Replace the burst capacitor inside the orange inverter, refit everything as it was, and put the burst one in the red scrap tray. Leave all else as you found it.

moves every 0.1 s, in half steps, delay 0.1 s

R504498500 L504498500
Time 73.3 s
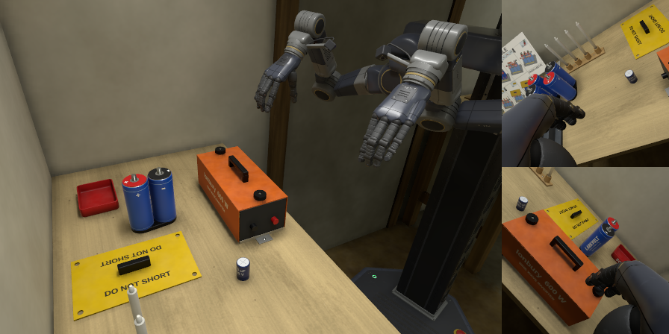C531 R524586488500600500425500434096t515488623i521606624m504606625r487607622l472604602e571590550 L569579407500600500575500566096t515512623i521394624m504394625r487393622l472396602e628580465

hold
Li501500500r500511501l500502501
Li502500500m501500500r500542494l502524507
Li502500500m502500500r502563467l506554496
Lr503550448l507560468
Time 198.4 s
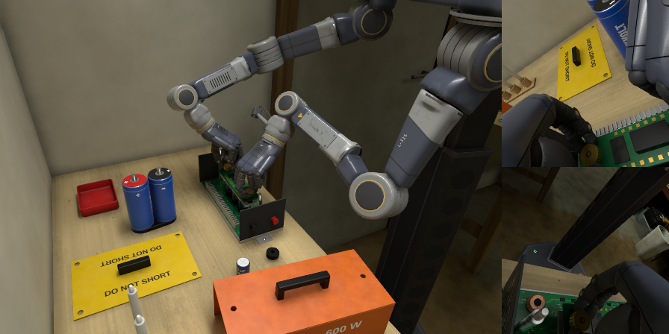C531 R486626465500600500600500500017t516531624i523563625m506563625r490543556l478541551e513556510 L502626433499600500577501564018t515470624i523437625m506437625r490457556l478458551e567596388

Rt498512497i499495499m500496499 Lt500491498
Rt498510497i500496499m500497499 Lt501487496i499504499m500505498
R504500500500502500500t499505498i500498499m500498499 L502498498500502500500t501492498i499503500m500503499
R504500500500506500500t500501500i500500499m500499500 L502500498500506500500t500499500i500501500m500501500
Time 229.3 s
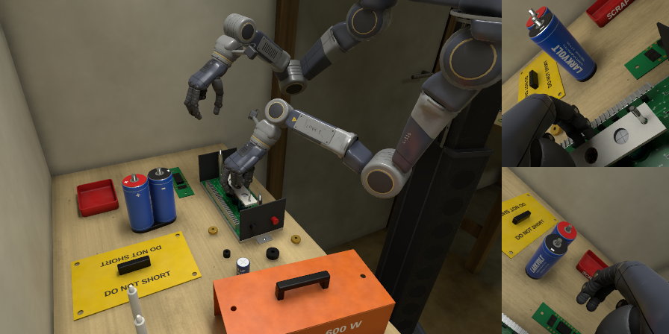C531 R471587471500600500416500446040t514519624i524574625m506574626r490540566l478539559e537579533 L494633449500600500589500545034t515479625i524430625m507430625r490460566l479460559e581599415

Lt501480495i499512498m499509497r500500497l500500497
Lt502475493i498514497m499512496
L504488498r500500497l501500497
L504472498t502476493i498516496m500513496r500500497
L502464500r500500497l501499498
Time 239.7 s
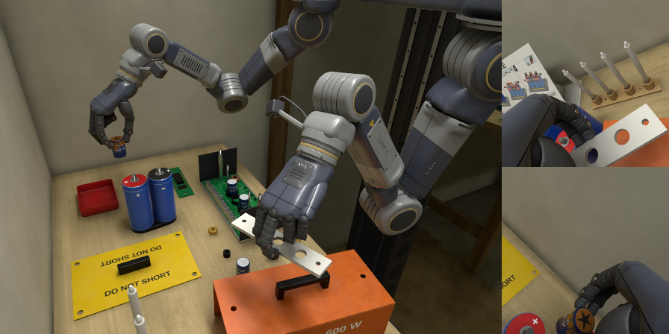C531 R421588430500600500420500440023t515528624i523566625m506565625r490542556l478542551e487580492 L513590349500600500565500576030t515477624i524432626m507432625r490457556l478458551e572600387

R415498560500516502500e475468514
R415500558500516502500e475468508
R419514558500514502500t500513497i499493498r500501500
R428534551500512502500
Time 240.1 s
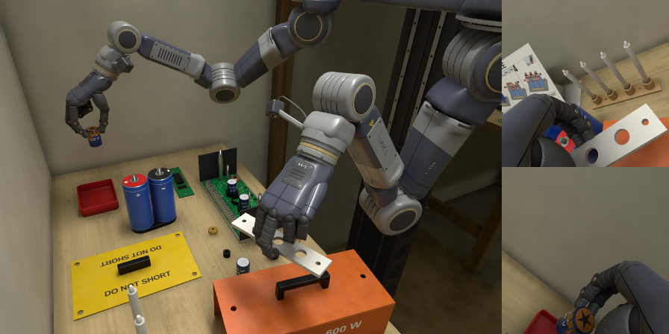C531 R400590445500600500413500451023t515528624i523566625m506565625r490542556l478542551e481572495 L513590349500600500565500576030t515477624i524432626m507432625r490457556l478458551e572600387

R449564535500510502500
R474590518
R493602507500502502500
R502604500
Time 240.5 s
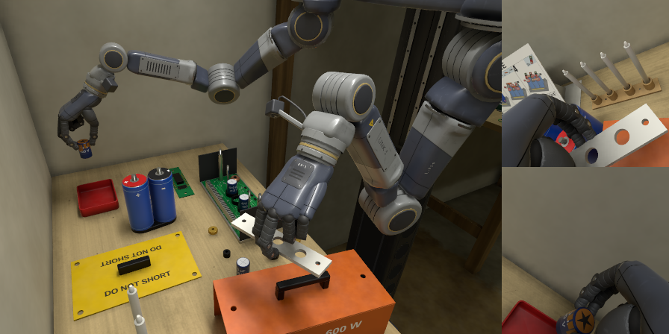C531 R391608451500600500411500455023t514527624i523566625m506565625r490543556l478542551e483576493 L513590349500600500565500576030t515477624i524432626m507432625r490457556l478458551e572600387

R504596498
R504580498e511514491
R504556498
R504534500
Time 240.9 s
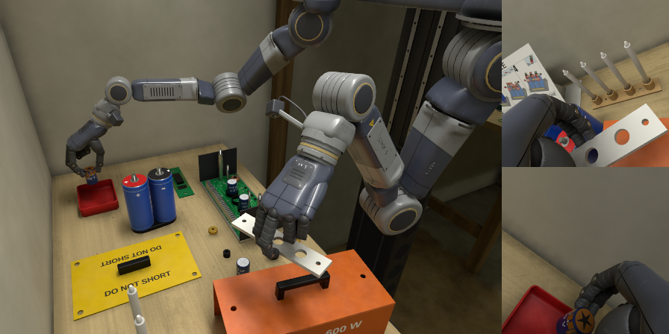C531 R391626450500600500411500455023t514527624i523566625m506565625r490543556l478542551e487580491 L513590349500600500565500576030t515477624i524432626m507432625r490457556l478458551e573600387

R504514500
hold
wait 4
R504498498
hold
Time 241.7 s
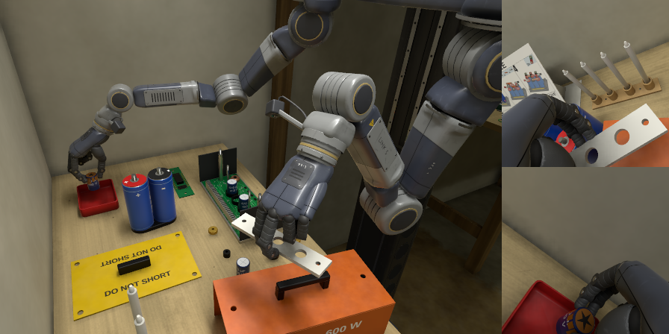C531 R392628450500600500411500455023t514527624i523566625m506565625r490543556l478542551e487581491 L513590349500600500565500576030t515477624i524432626m507432625r490457556l478458551e573600387

hold
hold
R506518497
R510538497
R508540499
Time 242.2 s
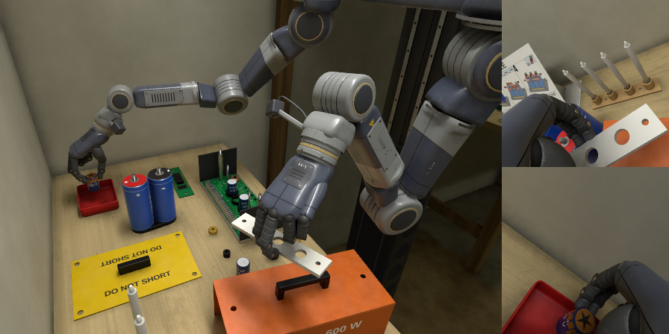C531 R392630450500600500411500455023t514527624i523566625m506565625r490543556l478542551e488581490 L513590349500600500565500576030t515477624i524432626m507432625r490457556l478458551e573600387

R504530500
R504524500
R504516500
hold
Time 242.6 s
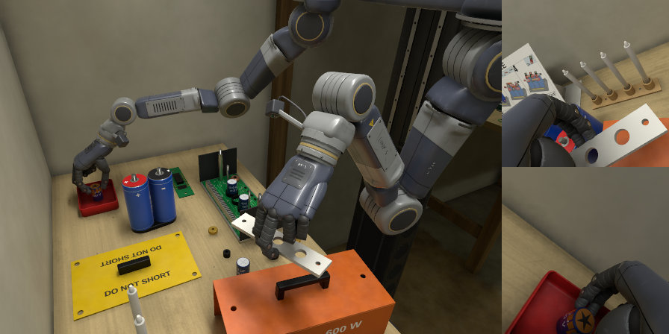C531 R393638450500600500411500455023t514527624i523566625m506565625r490543556l478542551e489582489 L513590349500600500565500576030t515477624i524432626m507432625r490457556l478458551e573600387

R502498500
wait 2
Rt501507498i500497499m500496498
Rt500501500i500499500m500499500
Rt500499500i500502500m500502500
Rt500498500i500503500m500503500
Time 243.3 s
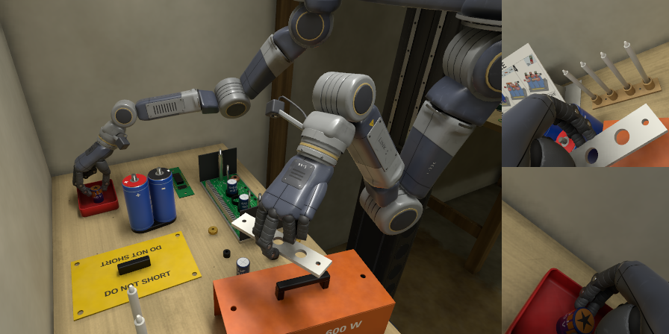C531 R393639450500600500411500455024t515527624i523566625m506565625r490543556l478542551e489583489 L513590349500600500565500576030t515477624i524432626m507432625r490457556l478458551e573600387

Rt500497500i500504500m500504500
Rt500492500i500508500m500508500r500499502l500499501
Rt500491500i500508500m500509500r500500504l501497503
Rr500499504l501498505
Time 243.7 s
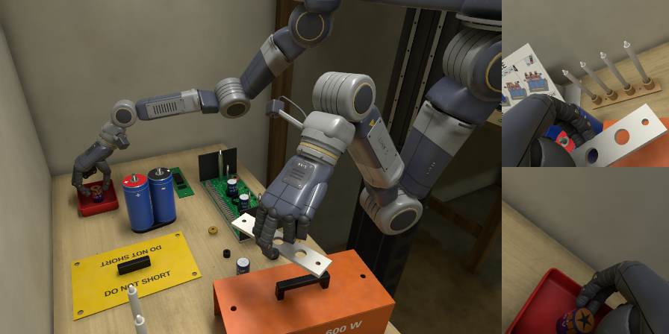C531 R393639450500600500411500455037t514521625i523573625m506573625r490542557l478541552e489583489 L513590349500600500565500576030t515477624i524432626m507432625r490457556l478458551e573600387

Rr500497504l500499503
Rt501499500m501501500r500498504l500500502
R504486500r500499505l500501503
R504466500r500501503
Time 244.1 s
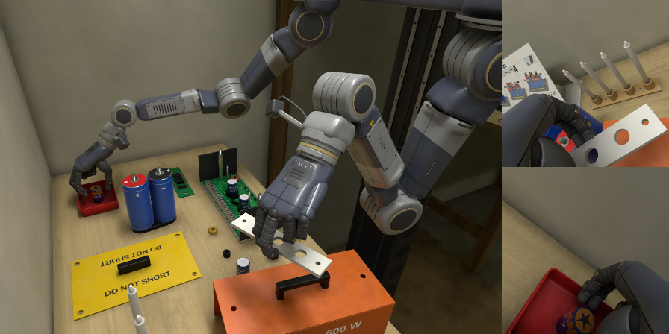C531 R393639450500600500411500455046t515516625i524577625m506577625r490540562l478539555e489583489 L513590349500600500565500576030t515477624i524432626m507432625r490457556l478458551e573600387

R502444500r500500502l501500502
R502426500r500500501
R502412500l500500501e483480516
R502400500l500500501e477474516
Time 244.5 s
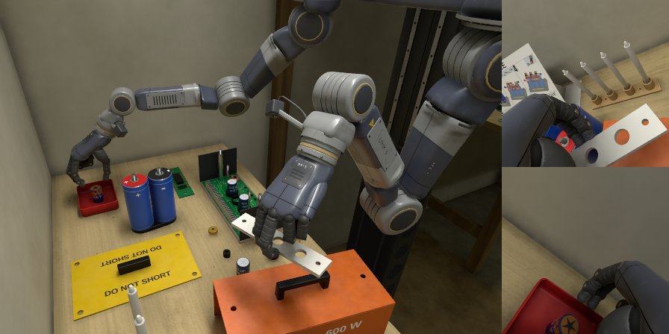C531 R393628450499600500411499455046t515516625i524577625m507577625r490540566l479539558e488582490 L513590349500600500565500576030t515477624i524432626m507432625r490457556l478458551e573600387

R506392497e475472512
R513392493e477472510
R532406481500496498500
R557428465500492498500
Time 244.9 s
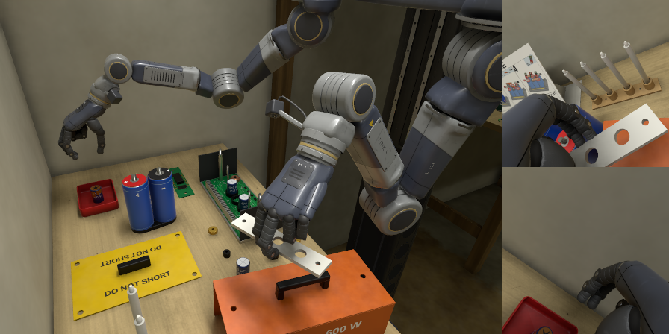C531 R394603449499600500411499455046t515516625i524577625m507577625r490540566l478539559e484576494 L513590349500600500565500576030t515477624i524432626m507432625r490457556l478458551e572600387

R576454453500488500500
R587482446500488500500
R593498443500488498500
R595502441500486498500e528528493
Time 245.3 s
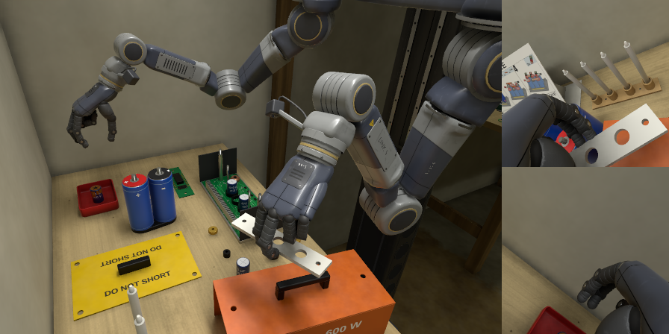C531 R411595439499600500415499448046t515516625i524577625m507577625r490540566l478539559e489581493 L513590349500600500565500576030t515477624i524432626m507432625r490457556l478458551e572600386

R593502441500486500500e526524494
R593502443500486500500
R593502443500486498500
R593500441500488498500
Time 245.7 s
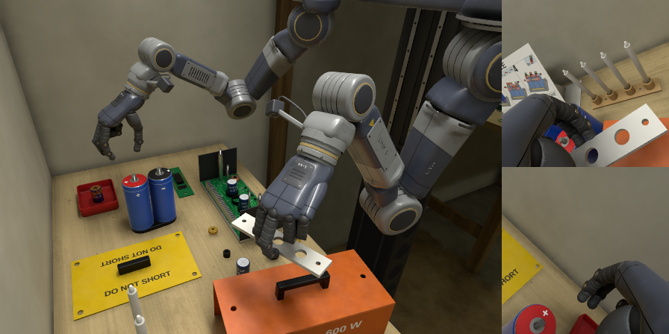C531 R431596426499600500421499439046t515516625i524577625m507577625r490540566l478539559e495587491 L513590349500600500565500576030t515477624i524432626m507432625r490457556l478458551e572600387

R593500443500488500500
R593502443500486500500e512514483
R591502443500486498500e508510481
R591500443500486498500e506508475
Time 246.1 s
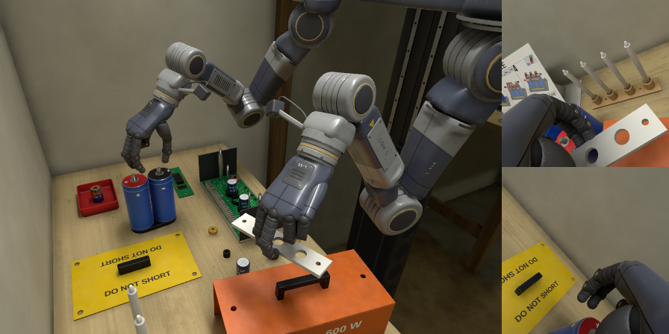C531 R451596413499600500427499432046t515516625i524577625m507577625r490540566l478539559e499591487 L513590348500600500565500576030t515477624i524432626m507432625r490457556l478458551e572600387

R593500443500486500500e506506473
R593502443500488500500
R593502443500488500500
R591502443500488500500
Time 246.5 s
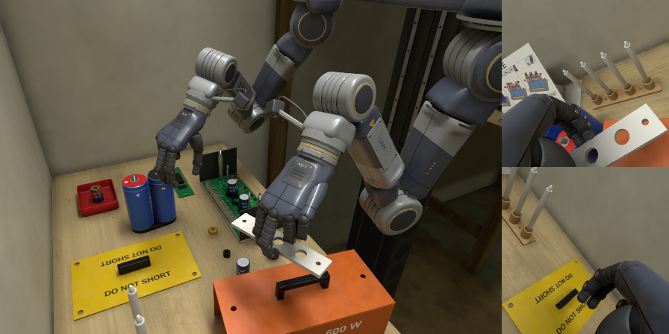C531 R471596401500600500434500425046t515516625i524577625m507577625r490540566l478539559e500593480 L513590348500600500565500576030t515477624i524432626m507432625r490457556l478458551e572600387

R591504443500486500500
R591510445500486498500e490496461
R582530452500488498500
R565558462500492500500
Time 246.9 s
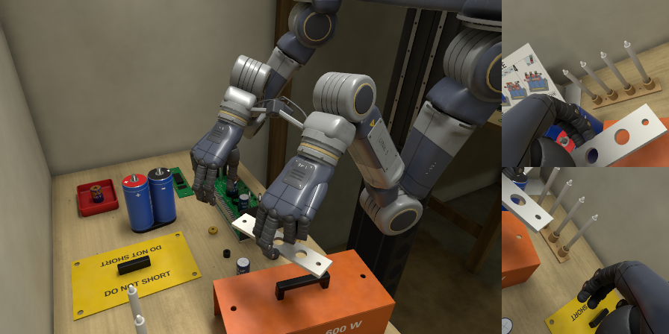C531 R491599388500600500442500418046t515516625i524577625m507577625r490540566l478539559e500593473 L513590348500600500565500576030t515477624i524432626m507432625r490457556l478458551e572600387

R544582474500494500500
R521596490
R506598499e572526538
R502590502e565520532
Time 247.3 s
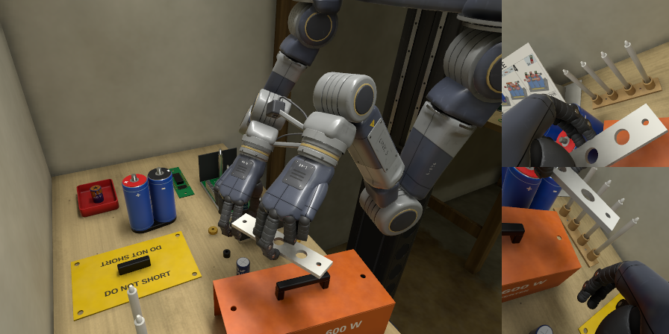C531 R499617383500600501445501417046t515516625i524577625m507577625r490540566l478539559e514599478 L513590348500600500565500576030t515477624i524432626m507432625r490457556l478458551e572600386

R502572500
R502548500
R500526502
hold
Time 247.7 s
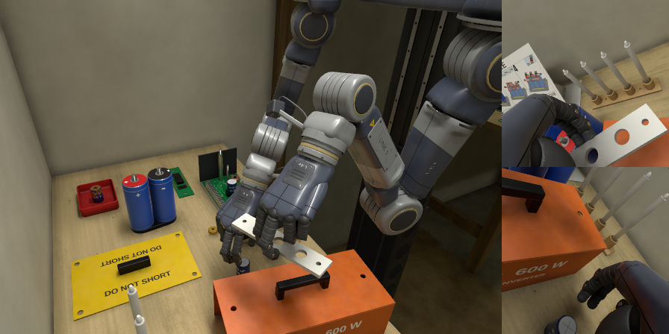C531 R499631383500600500445500416046t515516625i524577625m507577625r490540566l478539559e523601480 L513590348500600500565500576030t515477624i524432626m507432625r490457556l478458551e572600387

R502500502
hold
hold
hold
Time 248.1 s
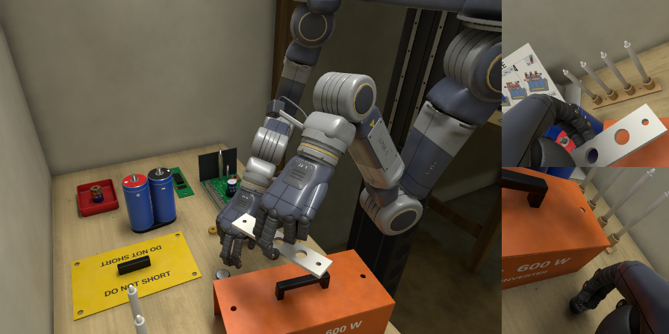C531 R499632383500600500445500417046t515516625i524577625m507577625r490540566l478539559e523601480 L513590348500600500565500576030t515477624i524432626m507432625r490457556l478458551e572600386

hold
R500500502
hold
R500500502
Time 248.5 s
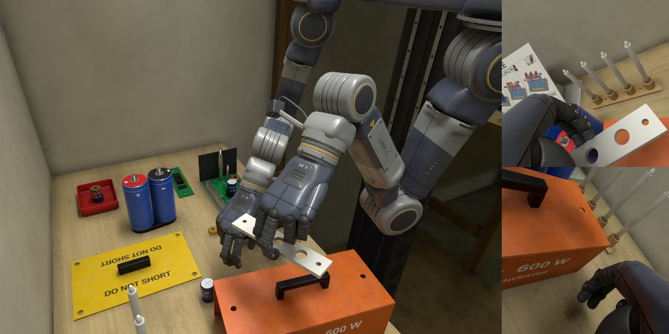C531 R499632383500600500445500417046t515516625i524577625m507577625r490540566l478539559e523601481 L513590348500600500565500576030t515477624i524432626m507432625r490457556l478458551e572600386

hold
hold
R489478493
R474458480500502500500
R450460458500504500500
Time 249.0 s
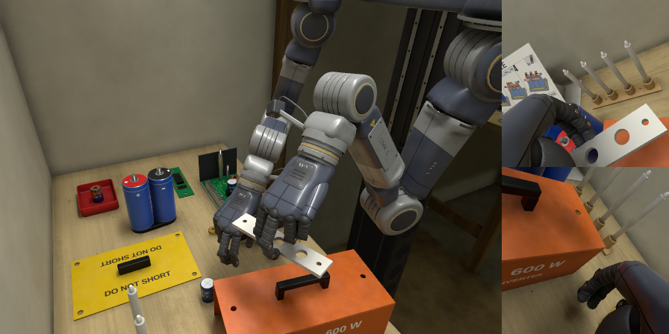C531 R496628381500600500444500417046t515516625i524577625m507577625r490540566l478539559e515600478 L513590348500600500565500576030t515477624i524432626m507432625r490457556l478458551e572600386

R434476442500506500500
R436500442498506500500e429464452
R450524454498504500500
R472534478
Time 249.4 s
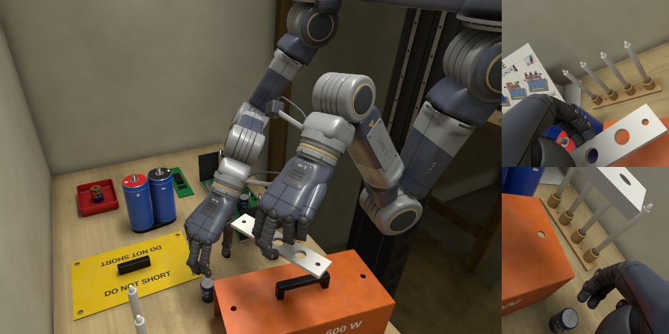C531 R482628369500600500441501419046t515516625i524577625m507577625r490540566l478539559e500592468 L513590348500600500565500576030t515477624i524432626m507432625r490457556l478458551e572600387

R491534495
R500522502
hold
hold
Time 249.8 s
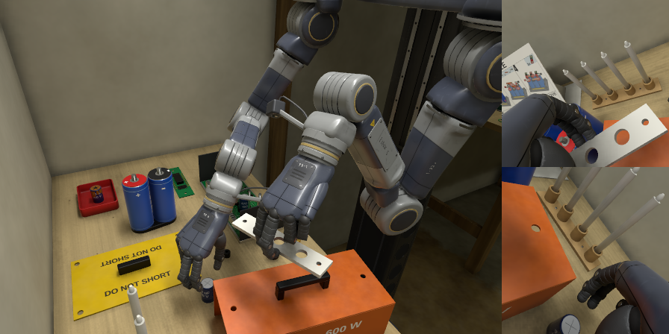C531 R481632369500600500441500419046t515516625i524577625m507577625r490540566l478539559e500593468 L513590348500600500565500576030t515477624i524432626m507432625r490457556l478458551e572600387

hold
R498514500
R494530501500502502500
R496534500
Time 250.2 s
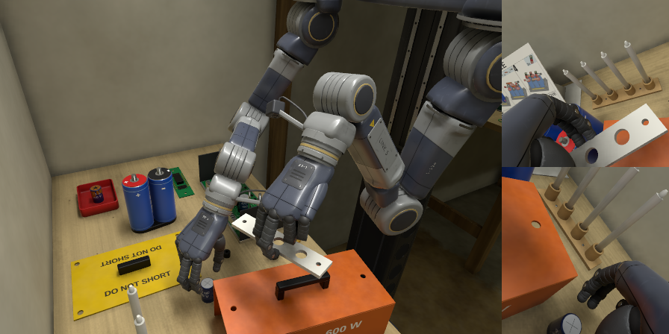C531 R480635368500600500441500419046t515516625i524577625m507577625r490540566l478539559e501593468 L513590348500600500565500576030t515477624i524432626m507432625r490457556l478458551e572600386

R500528502
R502516502
hold
hold
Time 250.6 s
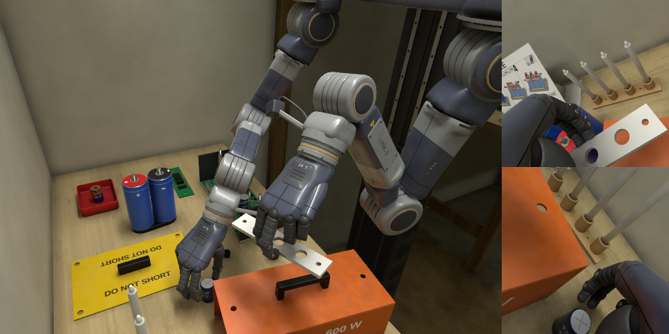C531 R480640369500600500440500420046t515516625i524577625m507577625r490540566l478539559e502594468 L513590348500600500565500576030t515477624i524432626m507432625r490457556l478458551e572600387

hold
Rt500505500i500496500m500495500
hold
Rt500505500i500496500m500495500
Rt500505500i500496500m500496500
Rt500505500i500496500m500496500
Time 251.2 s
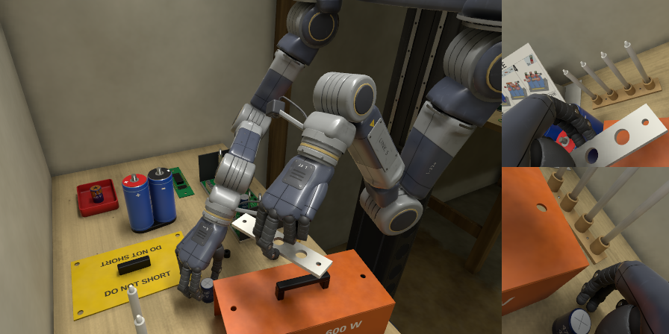C531 R480640369500600500440500420036t515521625i523572625m507572625r490540566l478539559e502594468 L513590348500600500565500576030t515477624i524432626m507432625r490457556l478458551e572600387

Rt500505499i500496500m500496500
Rt500505499i500496500m500496500
Rt500504500i500496500m500496500
Rt500498500i500501500m500496500
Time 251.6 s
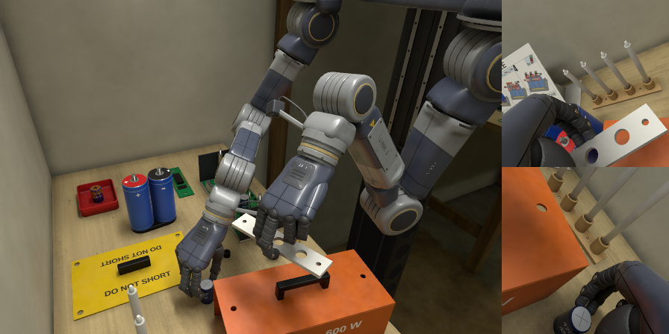C531 R480640369500600500440500420026t515526624i524568625m507567625r490540566l478539559e502594468 L513590348500600500565500576030t515477624i524432626m507432625r490457556l478458551e572600387

Rm500495500
Rm500495500
Rm500495500
Rt500501500m499500500
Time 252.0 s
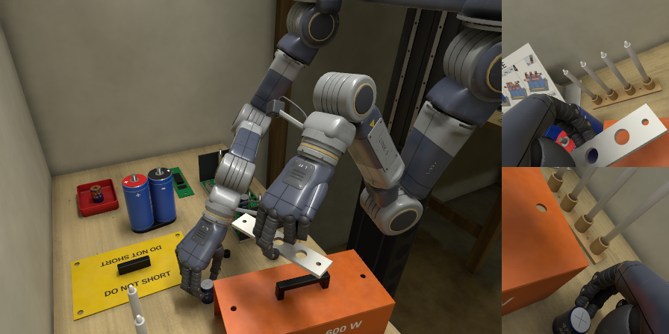C531 R480640368500600500440500420027t515524624i524569625m507562625r490540566l478539559e502594468 L513590348500600500565500576030t515477624i524432626m507432625r490457556l478458551e572600387

Rt500506499i500498500m500499499r500500499
Rt500507499i500497500m500498499r500500497l501500497
Rt500506499
R502490500t500505499i500497499m500496499r500500497
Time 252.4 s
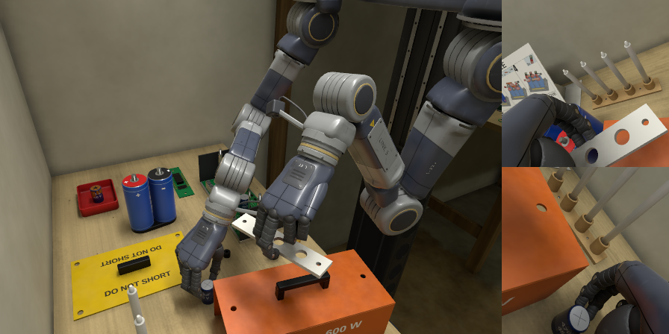C531 R480640369500600500440500420023t515527624i524568625m506561625r490540564l479539558e502594468 L513590348500600500565500576030t515477624i524432626m507432625r490457556l478458551e572600387

R502474500t500507499i499497499r500500497l500500498
R502456500t500508498i499496499m499496498l500500498
R502444502t500509498r500500497l501501498e478488496
R502444502t501509498i500495499m500495498l501501498
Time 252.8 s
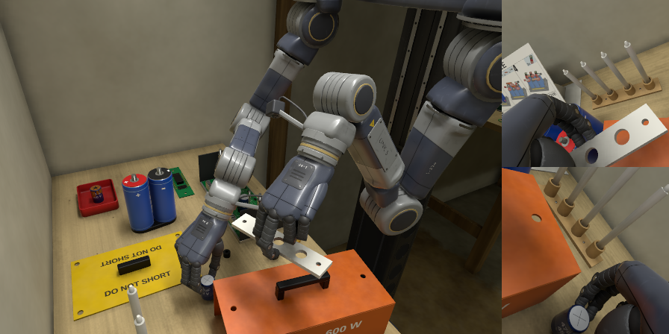C531 R480635368499600500440500420022t515527624i523567625m506560625r490540561l479539555e501593468 L513590348500600500565500576030t515477624i524432626m507432625r490457556l478458551e572600387

R500454502i500494499r500501497l500501498
R502470502t501508499i499493499l500500498
Rt501508498r500501498l500501498
Rt501510498i499492498m500497500r500501498
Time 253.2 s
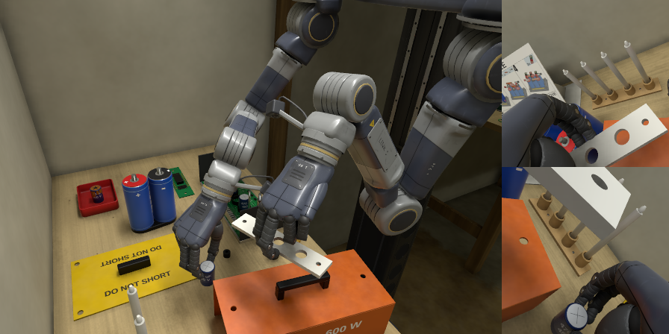C531 R480625368500600500440500420018t515529624i524567625m506557624r490541558l479540552e498591467 L513590348500600500565500576030t515477624i524432626m507432625r490457556l478458551e572600386

Rl500501499 Lt504474492i498513497
Rt501511498i499491498m500496499r499501499
Rt502512497r499502499 B498500496
Ri499491498 B492499484
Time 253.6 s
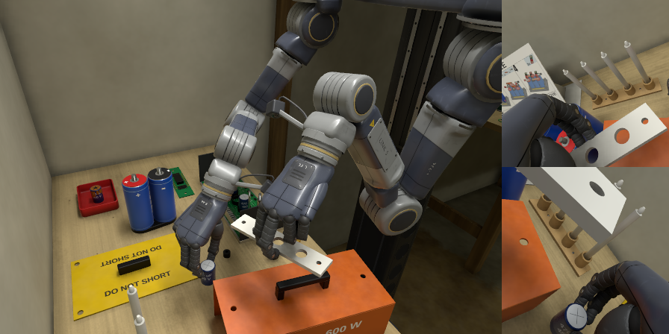C531 R480625369500600500440500420017t515529624i524567626m507556624r490542556l478542551e498591467 L513590348500600500565500576031t517477624i524431626m507432625r490457556l478458551e572600387

R502498502m499496498 B483499468
Rt502513496 B475499453
Ri498490497 Lt501474492i498514496 B469499442
Rt502514496i498489497m500497499 B465499435
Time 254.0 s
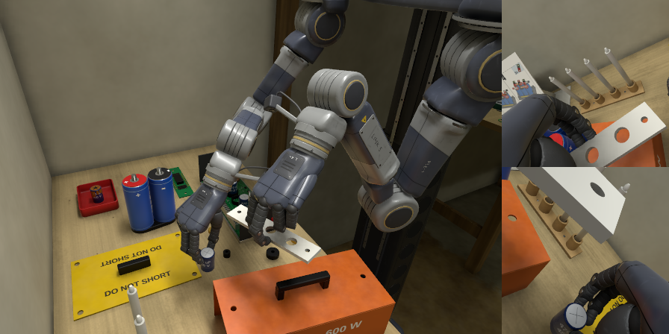C531 R479625385500600500432500427015t515530624i525567626m506554624r490543556l478542551e511591484 L510590361500600500573500568031t517477624i524431626m507432625r490457556l478458551e574600394

Ri498488497 B464499433
B466499435
B470500443
B475500454
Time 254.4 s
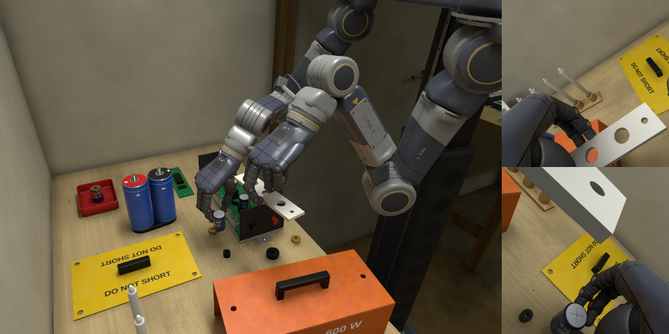C531 R484625412500600500420500440015t515530624i524567626m506554624r490543556l478542551e528591501 L509589383500600500584500554030t516477624i524432626m507432625r490457556l478458551e577600402

B483499468
B492499484
hold
hold
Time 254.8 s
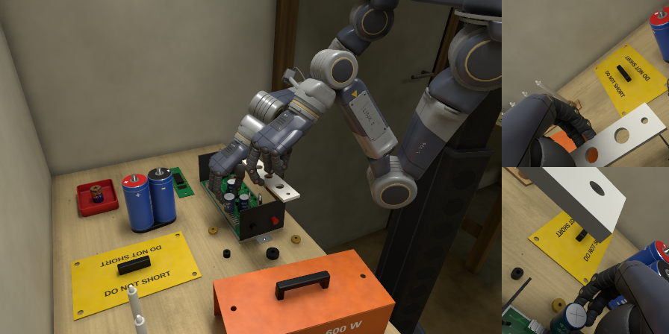C531 R488625427499600500414499449015t515530624i524567626m506554624r490543556l478542551e542591510 L511589396500600500589500545030t516477624i524432626m507432625r490457556l478458551e580600408

hold
hold
hold
Lt501474492i499514496m499512495
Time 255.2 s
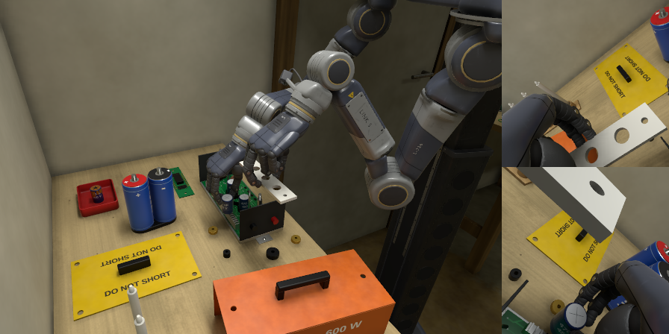C531 R487625426500600500414500449015t515530624i524567626m506554624r490543556l478542551e541591510 L510590395500600500589500546030t516477624i524432626m507432625r490457556l478458551e580600407

hold
hold
hold
R505480516m500499500
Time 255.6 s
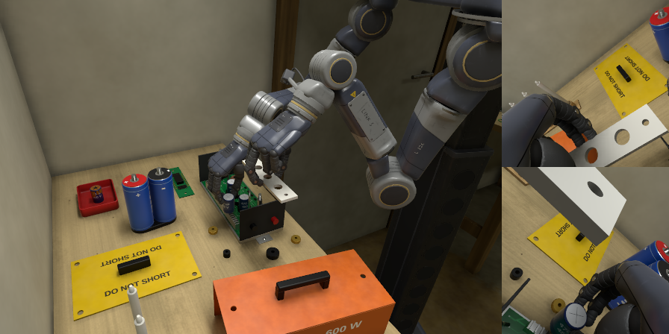C531 R487625426500600500414500449015t515530624i524567626m506554624r490543556l478542551e542591510 L510590395500600500589500546030t515477624i525432626m507431625r490457556l478458551e580600407

R511464537500498500500
R518476567
R522496588500496500500
R521506595e582528541
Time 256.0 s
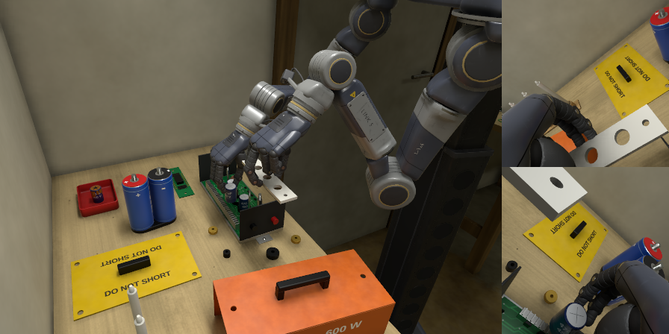C531 R490620437499600500415500448015t515530624i524567626m506554624r490543556l478542551e552595517 L510590395500600500589500546030t515477624i525432626m507431625r490457556l478458551e580600407

R520510583500496498500
R513526549
R506542518
R502546502
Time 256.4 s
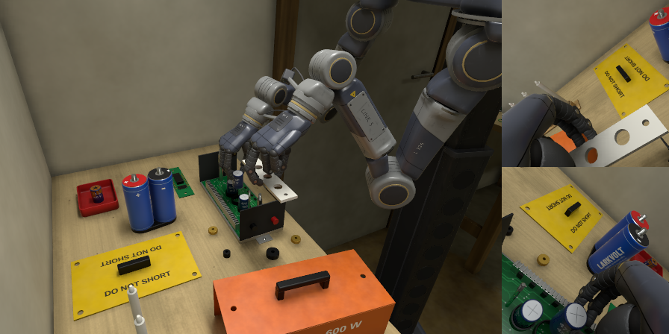C531 R493625451500600499416500446015t515530624i524567626m506554624r490543556l478542551e566600519 L510590395500600500589500546030t515477624i525432626m507431625r490457556l478458551e579600408

R502536500t503513496i498487496m500498499
R502518502
hold
hold
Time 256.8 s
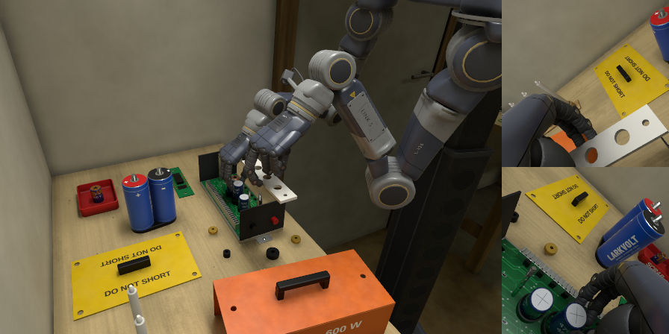C531 R493631451500600500416500446015t516530624i525567626m506554624r490543556l478542551e569600518 L510590395500600500589500546030t515477624i525432626m507431625r490457556l478458551e579600407

R502498500
hold
R504504500
R508508499
R508512499
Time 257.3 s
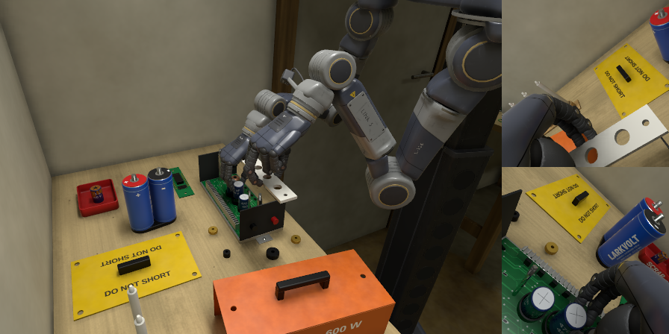C531 R493632451500600500416500446015t516530624i525566626m506554624r490543556l478542551e570601518 L510590395500600500589500546030t515477624i525432626m507431625r490457556l478458551e579600407

R504512500
R502512500
R502514500
R504518498
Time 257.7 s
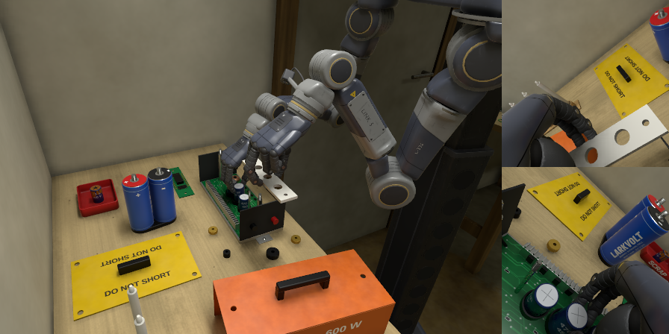C531 R493634452500600500416500446015t515530624i525566626m506554624r490543556l478542551e572601517 L510590395500600500589500546030t515477624i525432626m507431625r490457556l478458551e579600407

R506520497
R508516497
Rt506511498m500498499
R508506495 Lt503474492m499512496
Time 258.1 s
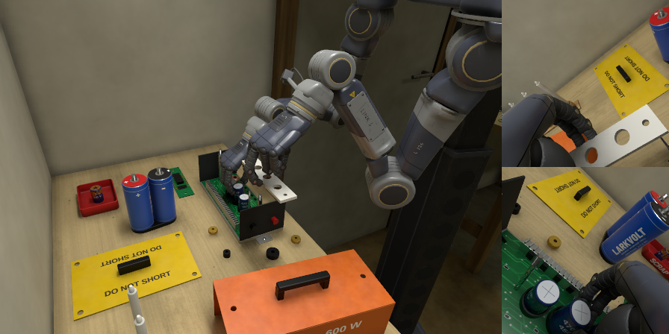C531 R493636452500600500416500446012t513532623i524566625m506552623r490543556l478542551e573602516 L510590395500600500589500546030t515477624i525432626m507431625r490457556l478458551e579600408

hold
hold
R506500497500500500500
R502496500t508510497i497488497
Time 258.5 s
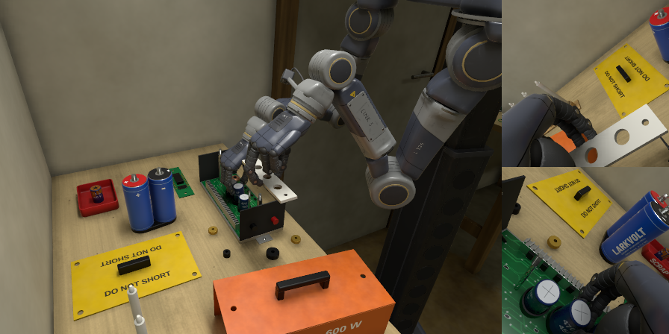C531 R493636452500600500416499446011t514532624i524566625m506551622r490543556l478542551e573602516 L510590395500600500589500546030t515477624i525432626m506431625r490457556l478458551e579600408

R502496498500494504500e499498508
R502498498499488508500
R502498500497486508500
R500498500497484508500t502512497i499489497
